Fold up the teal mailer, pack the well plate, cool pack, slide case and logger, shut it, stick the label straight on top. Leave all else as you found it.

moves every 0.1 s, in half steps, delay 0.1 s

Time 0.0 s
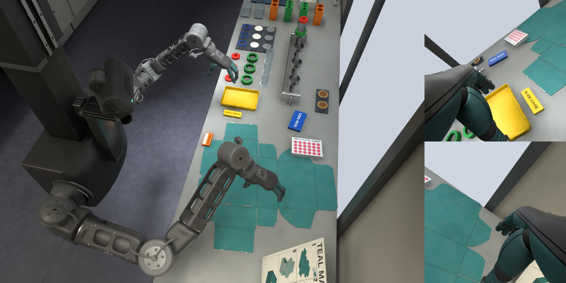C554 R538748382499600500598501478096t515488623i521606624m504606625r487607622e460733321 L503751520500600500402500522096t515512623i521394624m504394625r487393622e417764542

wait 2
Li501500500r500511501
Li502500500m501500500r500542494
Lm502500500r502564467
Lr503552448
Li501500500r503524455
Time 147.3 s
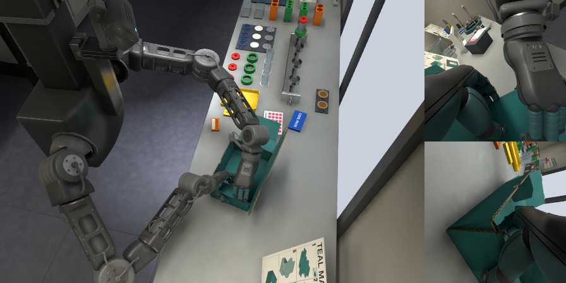C554 R511781395555581478531504595063t515510624i521589625m504585625r487582622e428739309 L521766392500600497529503596042t515480624i521424626m504423626r488425621e487711493

R495502497504498500500t502538491i500476498m500489498 Li500503499m498489504
R496500500504498500500 Lm498489504
R495502502503498499500t503536488i500478496m500488498r500492500 Li500500501
R493504501503496499500i500477495m500490499r500490500
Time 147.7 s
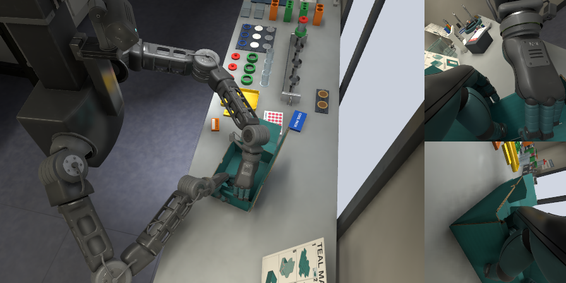C554 R511781394555581480531502595039t515523623i521578625m504575624r487582622e426738308 L522767392500600497528503596038t515481624i521427625m504428625r488425621e487711493

R494504499503496499500t503533489i500475494m500491499r500491500 Lm498483504
R494504499t503532488i499475493m500492498r500495500 Lm498482505
R492506498502498501500i499475494
R493508496502498501500 Lm499481505
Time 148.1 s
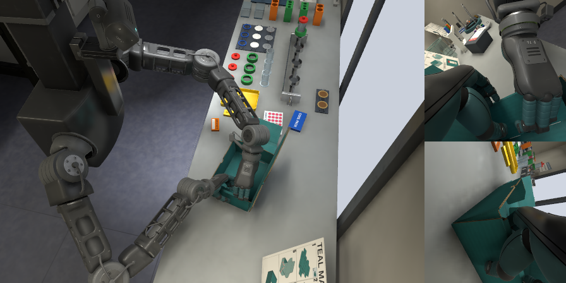C554 R511781393557581483529500596033t515526623i521577625m504571624r487572622e425737306 L522767392500600498528502596039t515481624i521426626m504428625r488425621e487710493

R492508494502498501500m501492497r500499500
R492510494502498501500 Lm499481504
R493510492 Lm498481504
R491512491t504529490m501490497 Lm498481504
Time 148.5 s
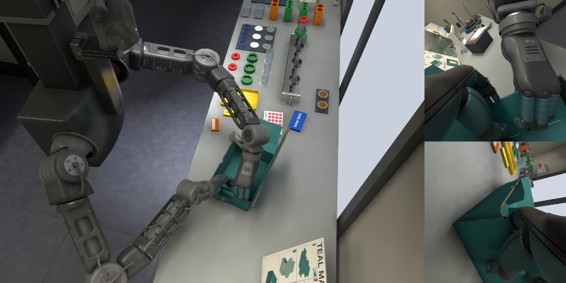C554 R511781393557581485528498596032t514528623i520578625m504571624r487570622e424736305 L522767392500600498528502596039t515481624i521426626m504427625r488425621e487710493

R491514491 Li500500499m498481504
R492516489 Li500501499
R492516489496500503500
R492518489495502504500
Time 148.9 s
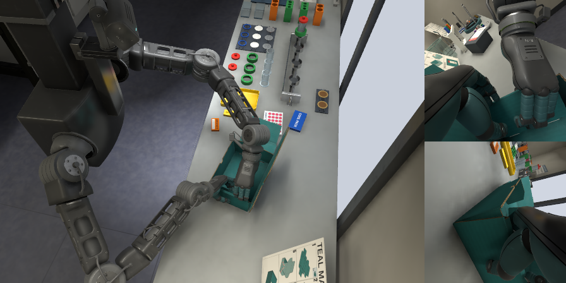C554 R510781392558580486528497596032t514528623i520578626m504572624r487570622e423736305 L522767393500600498528502596040t515481624i521425625m504425625r488425621e487710493

R493518487493502505500
R493520487493504505500
R493520487493504505500
R493520487493504505500t505527490i500474493m500488496 Lm498483504
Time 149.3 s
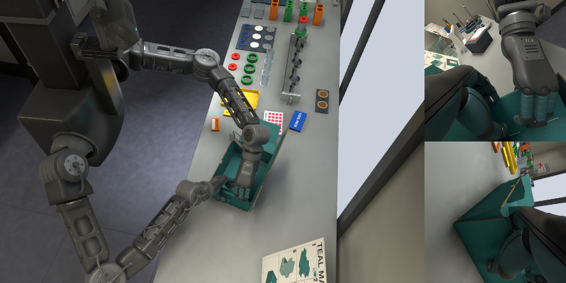C554 R510781392557580484529499596031t513529623i520578626m504572624r487570622e423736305 L522767393500600498528502596041t515481624i521425625m504425625r488425621e487711493

R494520486493504505500
R492522485491504504500 Lm498484504
Li500501501
hold
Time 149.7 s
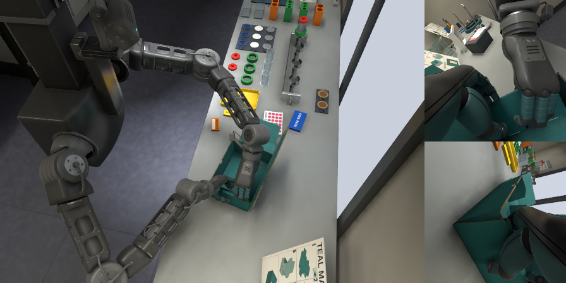C554 R510781392557580481531501595031t513529623i520577625m503572624r487570622e424737306 L522767393500600497528502596041t515480624i521425625m504424625r488425621e487711493

hold
Lm498485504
Rt506525491i501478495m501491497
R496518487495502504500t506519494i501482496m501493498 L492516498i500502500
R497514489t506514496i501484497 L491504500
R496512491496502503500t505511497i500486497 L492494498m498486504
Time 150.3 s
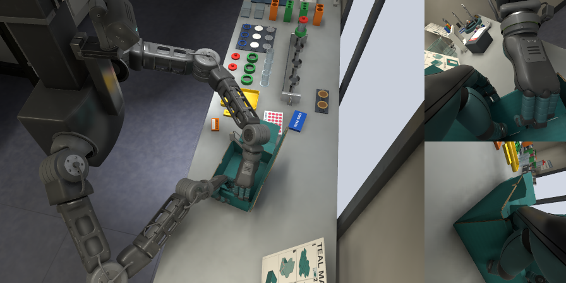C554 R510781392557580481531501595032t513529623i520578625m503572624r487570622e424737306 L522766393500600498528502596041t515480624i521425626m504424626r488425621e487710493

R497510496499500502500t504510498i500487498m501494499 L495484497m499489502
R498508504t503510498m501496499 L496476498i500499500
R499504506500500500500m501497499 L499472502m501506498e504480500
Rt502511498i500489499m500498499 L504470518m502512497e503478515
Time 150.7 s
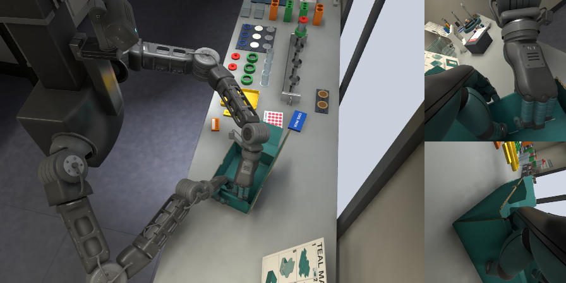C554 R510781391556580480531502595033t515525624i520576625m504570623r487570622e424737306 L521763392500600500528500596046t515480624i521427626m502411629r488425621e488709493

Rt502511498i500490499 L508468536m502512496e501482530
Ri500491499m500499500 L515466557m501507498e498486544
Rt502511498 L520464571e495486554
L522466579e492486559
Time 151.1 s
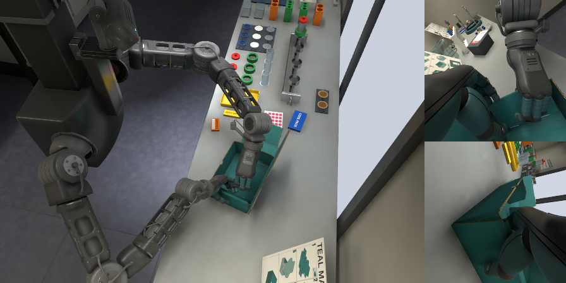C554 R510781392557580480531501595033t515524624i520576625m504569623r487570622e424737306 L523756399500600500528500596041t515481624i521426626m504424626r488425621e488704499

L521468576e494482551
Rt502511498 L515478550e494490533
hold
hold
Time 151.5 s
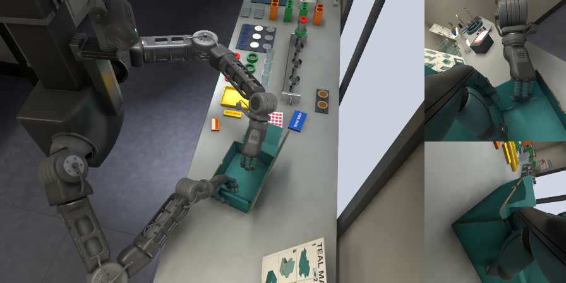C554 R510781392557580480531501595033t515524624i520575625m504569623r487570622e424738306 L528749414500600500528500596040t515481624i521426626m504425626r488425621e487701510

R498506499
Rt502512498i500489499m500497500r500498500
hold
Lt500501501i500498500
Lt500513502i500484499m500492500r500497500
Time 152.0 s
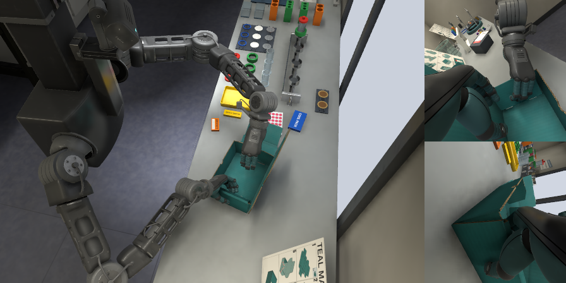C554 R510781392557580480531501595032t514524624i520575626m504568624r487568622e424737306 L528749414500600500528500596040t515481624i521426626m504425626r488425621e487702510

Lt500531498i500468495m500476498r499483500
Lt500545488i500453485m500458490r500467496
Lt499541483m500454483r500457488
Lt498526484i500476486r501463485
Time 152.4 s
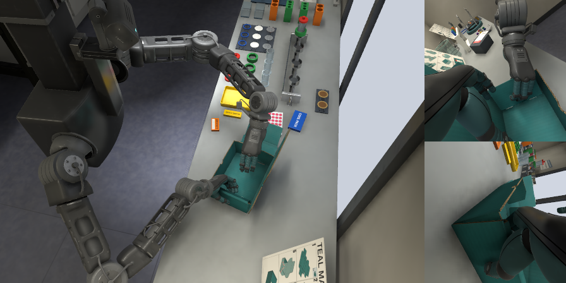C554 R510781392557580480531501595032t514524624i520575626m504568624r487568622e424737306 L528749414500600500528500596096t515517620i521386618m504393621r487401620e487702510

Lt500512489m500484490
Lt501505495i500495496r500489492
Lt502502498
L496500507502486501500t501494506i500511509m500511509r500511509
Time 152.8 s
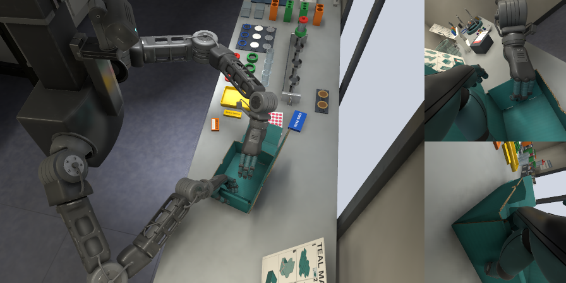C554 R510781392557580480531501595032t514524624i520575626m504568624r487568622e424737306 L528749414500600500528500596096t514536607i521371607m504370608r488372606e487702510

L493498519503458504500t500488510i500512510m500512510r500511509
L489496530504434505500i500513510m500512510r500511509
L487494534506424505500t500491506i500506504m500505504e478464565
L487494534506424505500t500495503i500504503m500505503r500504503e481454553
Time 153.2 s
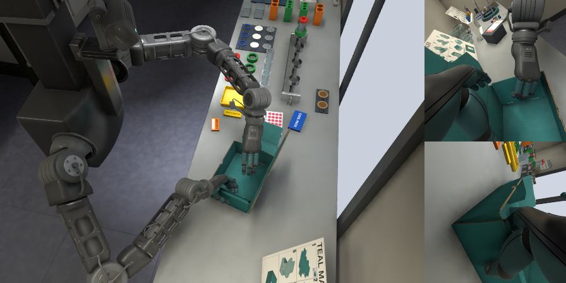C554 R510781392557580480531501595032t514524624i520575626m504568624r487568622e424737306 L526749418498600502501498600096t515526615i521382617m504381618r488381614e484699518

L488494532506424505500t500502499i500502501m500502500
L488496532506424505500t500507495m500502501
L488490532504424505500t500501499
L488494532505424507500t500496502
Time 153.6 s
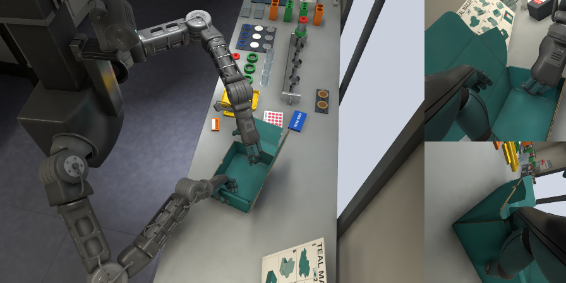C554 R510781392557580480531501595032t514524624i520575626m504568624r487568622e424738306 L524747425492600504448492585096t515525616i521386619m504385620r488385617e481691527

L490494533505424507500t500497501e495474504
R500506500499496502500 L490494533506424505500t500498501
R501506498499492502500 L489494535506424505500t500498501m500501500
R501504498500488500500 L489496535506424505500t500495502i500504502m500503501
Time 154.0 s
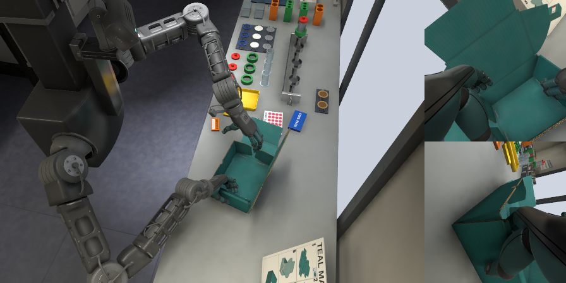C554 R510781392557580481530501595032t514524624i520574626m504567624r487568622e424737306 L521746432486599502411487544096t515523617i521386619m504385620r488385617e479685529

R501504498500486500500 L490494533506424505500t500499500i500499500m500500501e507482481
R503504499502486501500 L491494527505438503500t500501500i500499500m500499500
R503504499501486503500 L495496513504468502500t500501500i500498499
R501504498499484502500t500512498i501490498m500499499
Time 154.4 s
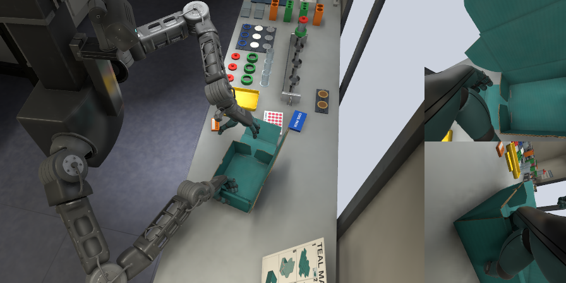C554 R511781392559580486522501598031t516525624i520575626m504567624r487568622e425735304 L519745439483599498402483493096t515520618i521386620m504386621r488385617e480683527

R501504498500484500500
R500504500500486500500
R500504500499486502500t499510497
R500502500499484502500
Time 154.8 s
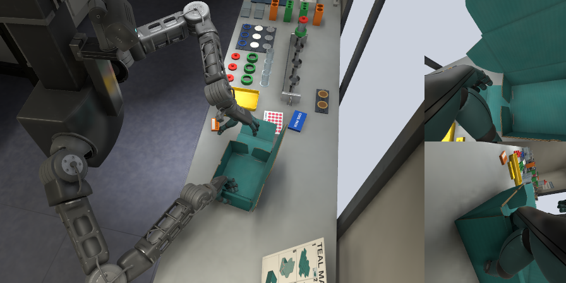C554 R511780392560580492512501599030t516526624i520575626m504567623r487568622e426732303 L519745439482598498402482489096t515520618i521386619m504385620r488385617e480683526

R501502498500484500500
R503502499502484501500
R503502499501486503500
R502500501500488500500t498510498e509482496
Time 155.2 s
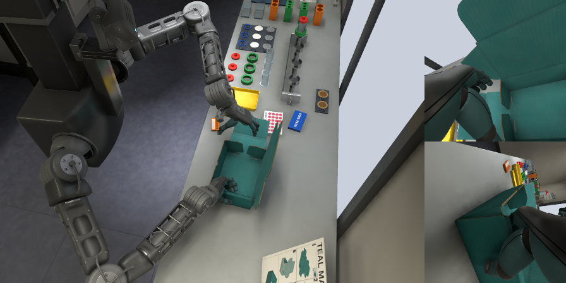C554 R511780392560580498501501600030t516526624i520575626m504567623r487568622e427729302 L518745439482598498402482489096t515520618i521386619m504385620r488385617e480683526

hold
hold
Rt499512498i500489498m500498500r500498500
R500500500
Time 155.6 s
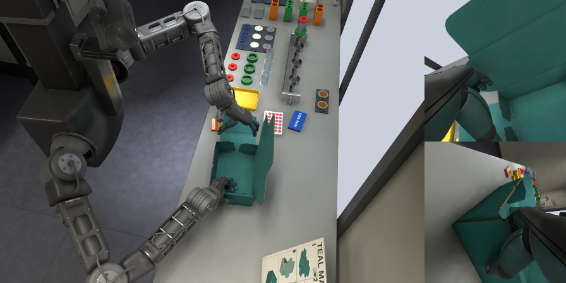C554 R512780392560580501496501600030t514525624i521574626m504567623r487568622e428726301 L518745439482598498402482489096t515520618i521386619m504385620r488385617e480682526

hold
hold
R501500498
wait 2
Rt501513497m500497499
hold
L500504500
L500526500
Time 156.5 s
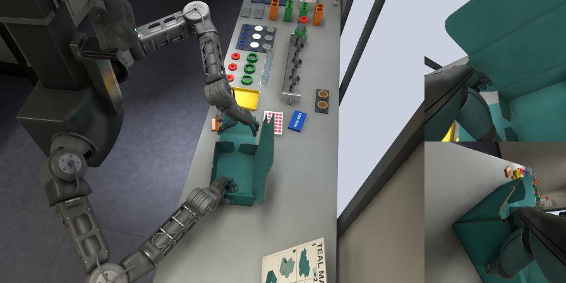C554 R512780392560580501496501600030t514526624i521574626m504567623r487566622e428726301 L519745439482598498402482489096t515520618i521386619m504385620r488385617e480682526

L500550500
L498544499
hold
L500502500
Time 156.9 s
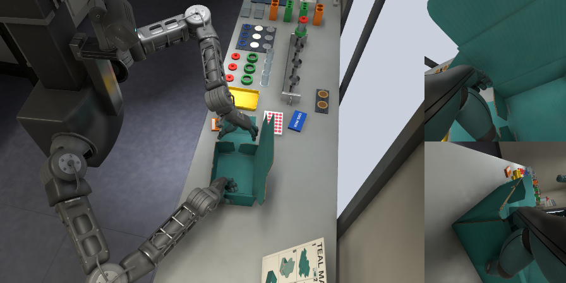C554 R512780392560580501496501600029t514526624i521574626m504566623r487566622e428726301 L518752439482598498402482489096t515520618i521386619m504385620r488385617e481686526

hold
Rt501510497i500492498m500498499 Lt500502499i500498499m500498499r500498498
R501500503t500504500i500497500m500499500 L501512503
R500500504t500499500i500501500m500501500r500501500 L500528504t500502499
R499500506t500497500i500503500m500503500r500503500 L499536506
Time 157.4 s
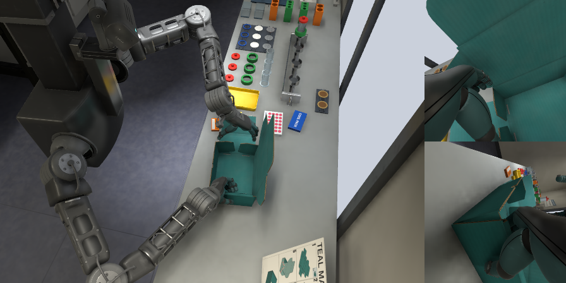C554 R512780392560580501496501600031t514524625i521574626m504566623r487566622e428726301 L519754439482598498402482489096t515522618i521384618m504383620r488383615e481688526

R498502508t500496500i500505500m500506501r500506500 L497536505
R500502509t500488499i500511499m500512501r500515500 L499536506e501510498
R501500507t501487499i500511499m500511501r500512500 L500534504
R501500507i500509499m500508501r500509500 L498532504
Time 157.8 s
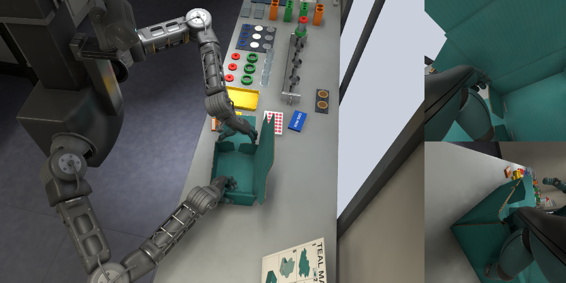C554 R512781394560580501496501600043t514518625i521580626m504573624r487573622e429727302 L518761440482598498402482489096t515522617i521384618m504383620r488383615e481690526

R500500504t501498500i500505500 L496528500499500502500
Rt500502500i500502500 L496520500
R499500502i500500501m500501500 L497510501
Ri500498500 L497512501
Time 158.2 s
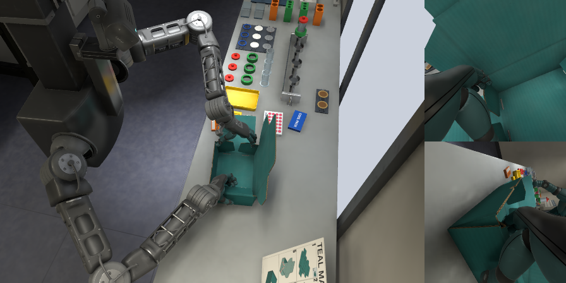C554 R512780395560580501496501600060t515510624i521590625m504580625r487582622e429727303 L518766441482598498402482489096t515522617i521384618m504383619r488383615e481692526

Ri500497500 L497512501
Ri500496500 L493514501
L490514502
Ri500496500 L488516501m501499501
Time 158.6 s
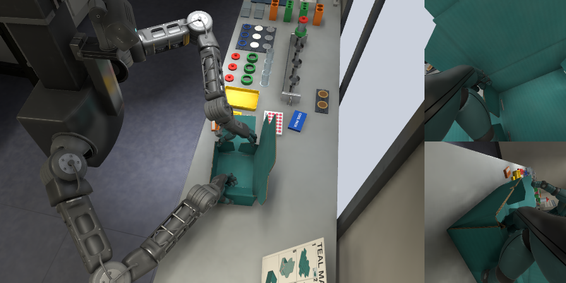C554 R512780395560580501496501600058t515512624i521588625m504581625r487582622e429728303 L518767441484599498402484489096t515522617i521384618m503383619r488383615e481692526

L488516501m502500501
Ri500497500 L487518503
Ri500497500 L486518502499500506500m502502502
L486518502m501503503
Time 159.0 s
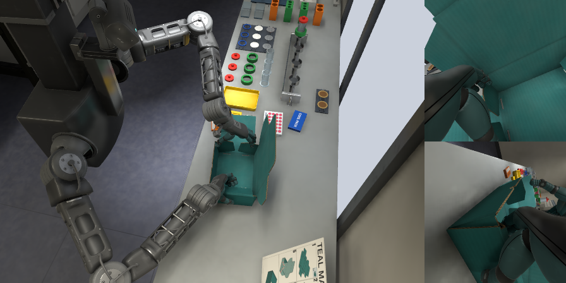C554 R512780395560580501496501600057t515512624i521586625m504581625r487582622e429728303 L517767441485599498402485489096t515522617i521384618m504380617r488383615e481693526

L484520501m501505504
L477524501498502504500m501506504
Ri500498501 L466530505499502497500m501507504
L469534504501500494500m501507504
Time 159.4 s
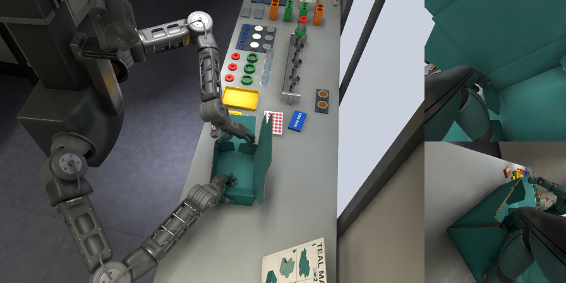C554 R512780395560580501496501600056t515512624i521585625m504581625r487582622e429728303 L515768441488599499401488489096t515523617i521384618m504380617r488383615e481693526

L479532501501500489500m501506503e503508495
L487534500501500485500m500509504
L488534501501500485500m500510505
L493528501501500494500m500512505
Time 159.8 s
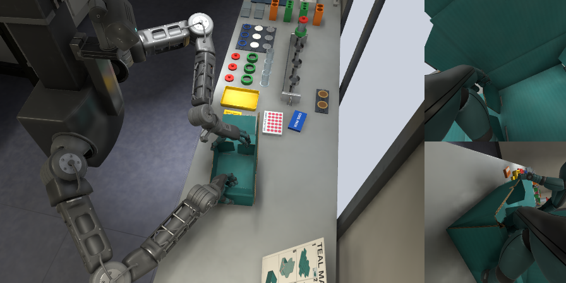C554 R512780395560580501496501600056t515512624i521584626m504581625r487582622e429727303 L513772441503600500401503489096t515524617i521384618m505378617r488383615e481695525

L499520502
Ri500500499 L504518502m500515505
L504518500t502498501m500515505
L504518500
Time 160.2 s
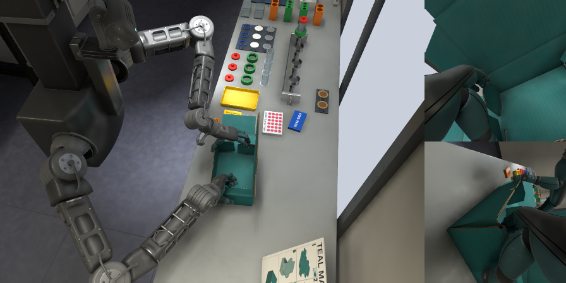C554 R512780395560580501496501600056t515512624i521583626m504581625r487582622e429727303 L513773441510599501401510489096t515524616i521384618m504380618r488383615e482696524

Ri500501500 L504520502t503497502m501513505
L501520503
hold
Rt500501501i501501500 Lt501496501m502509504
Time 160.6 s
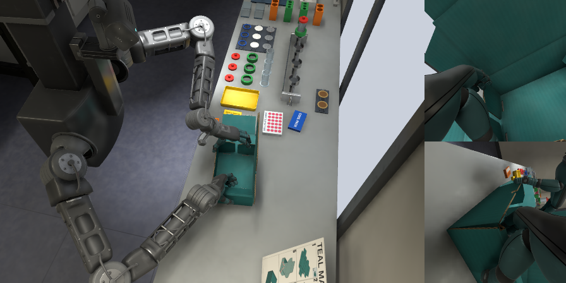C554 R512780395560580501496501600056t515512624i521584625m504581625r487582622e429727303 L515772441511599501401511489096t515525617i521384618m503385619r488383615e482696524

Lm502508504
Ri500497500 Lt501496501
Rt500504500i500497500m500499500r500495500 Lm502507505
Rt501509499i500495500m500498500
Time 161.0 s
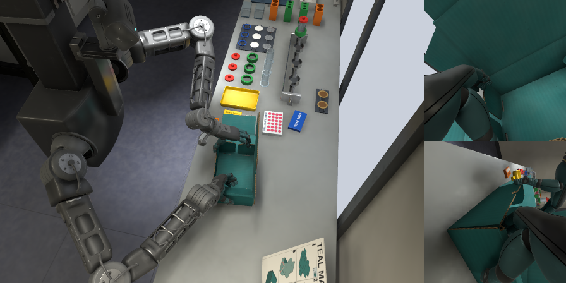C554 R512780395560580501496501600056t515512625i521585625m504581625r487582622e429727303 L515772441511599501401511489096t516522617i521384618m503385619r488383615e482696524

R500502500499502502500t501514498i500493500m500497500r500496500 Lm502506505
R499504502499508502500t501511499i500495500 L497522501t500499501m502506504
R499504506497514501500t500508499i500496500m500497500r500497500
R498504508497514501500t501504500 Lt501500501m503505503
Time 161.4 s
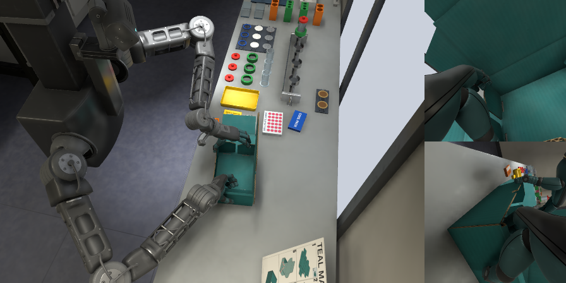C554 R512781394560580499499502600046t515518624i521579625m504579625r487577622e429728303 L514772441511599501401511489096t515521617i521384618m503385620r488383615e482696524

R498504508497514501500t502503500i500499500r500497500 L498522504498500512500m503504503
R498506508499516502500t502502500i500501500 Lt502500500
R498506508499514502500t502502500m500501500 Lt501499500m502503502
Rt502501500i500502500 L495522504m501504502
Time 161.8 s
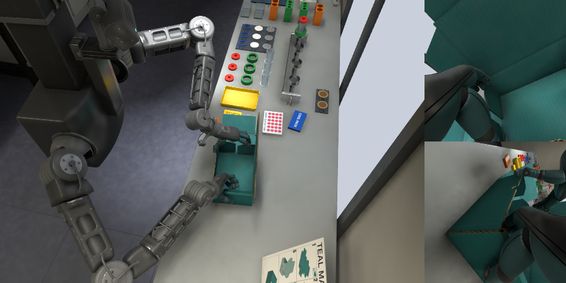C554 R512782395558581491510504599046t514516624i521578625m504577625r487574622e430731305 L515772441511599501401511489096t514523617i521384618m505384620r488383615e482696524

Rt501501500 Lt502499500
Lt502500500
hold
Lm500508504
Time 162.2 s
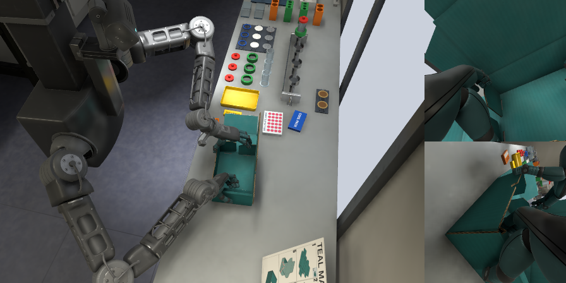C554 R512782395558581490512504599048t514516624i521580625m504578625r487574622e430732306 L515773441511599501401511489096t515522617i521384618m505381618r488383615e482696524

Rt501508499i500496500m500498500
R498504499
R497504496501500498500 Lm500509504
R497504496503498499500
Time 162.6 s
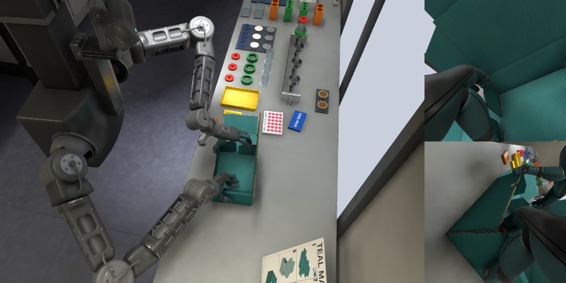C554 R512782395558581490512504599045t515517624i521578625m504576625r487574622e430732305 L515773441511599501401511489096t516523617i521384618m505381618r488383615e482696524

R497502496t501509499i500495499m500497500r500498500
R498502495t502510499i500494499 Lm500510504
R497504494503498499500t502510499i500494499m500496500r500497500 Lt500500501
R497504494t502511498i500494499m500497499r500497500 Lm500511504
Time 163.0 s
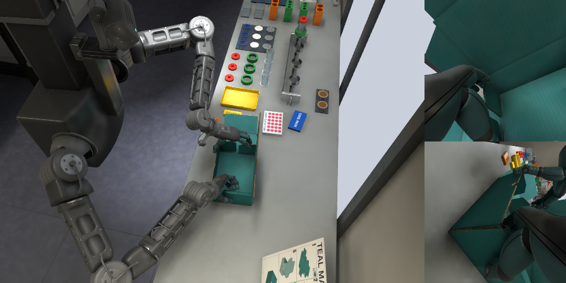C554 R512782394558581491512503599037t514522624i521575625m504574625r487573622e429731304 L515773441511599501401511489096t516523617i521384618m504381618r488383615e482696524

R496504495t502511498i499494499m500496499r500497500 Lt500499501
R497504496502500501500t502511498i499493499m500496499r500497500
R496504495504498502500t502511498i500494499
R496504495t502512497i500494499m500497500r500498500 Lt501497501m500511505
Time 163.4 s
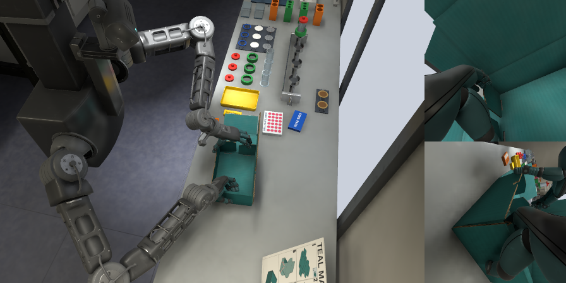C554 R512782393558581493511501599027t514528623i521569624m504569624r488569622e427731303 L515773441511599501401511489096t515524617i521384618m504382618r488383615e482696524

R497504496t503512497i500494499m500496500r500497500
R496504498t503512497i500493499m500496500 Lm500512505
R496504498t503513497i500493499m500496500r500497500
R496504498t503513496i500493498m500496499
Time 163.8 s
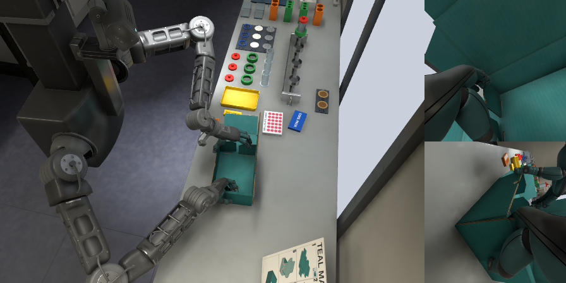C554 R512783391558581494510501600015t514534622i521564624m504564624r488566622e427730302 L515773441511599501401511489096t515524617i521384618m504382619r488383615e482696524

Rt503514496i500493498m500496499r500497500 Lt501497500
R497504501500500500500t504514496i500492498m500496499r500497500 Lm501513504
R498504504498502499500t504514495i499492498 Lt501497501
R498504504496502500500t504516494i499491497m501496499r500497500 Lt502499501
